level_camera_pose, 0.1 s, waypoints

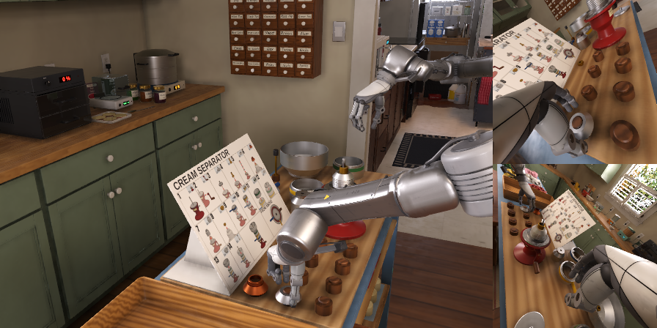R 385 412 1413, 0 100 0, -97 0 -26, 30, tips 15 28 134, 26 74 135, 7 74 136, -11 43 71. L 80 631 854, 0 100 2, 26 2 -97, 68, tips 12 -9 134, 26 -93 136, 7 -93 136, -11 -44 71. Base. Camera 679, -1 35 93, 100 2 0
R596603603500600500403500474030t500500500i500500500m500500500r500500500 L520658463500600502526502403068t500500500i500500500m500500500r500500500 B500500500

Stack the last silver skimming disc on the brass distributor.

Ri501500500m500501499r500500499 L520661463501600501525501403069t500501500r500500499 B500501500
